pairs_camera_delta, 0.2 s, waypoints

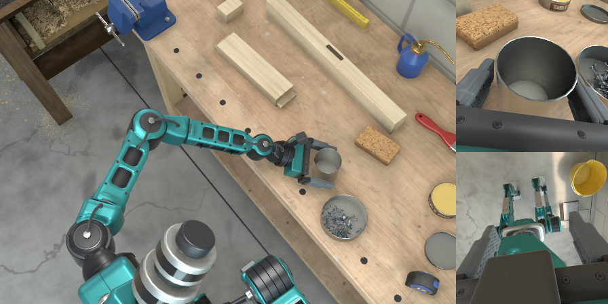R 76 282 1009, 6 40 92, 61 71 -35, 94. L 274 41 1406, 93 26 28, -13 91 -39, 94. Camera 1364, -6 -40 -92

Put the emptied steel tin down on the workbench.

R: position x=+0 y=+0 z=+0 | L: position x=-18 y=-7 z=-10 rotation rx=+0.1 ry=+0.0 rz=+0.0
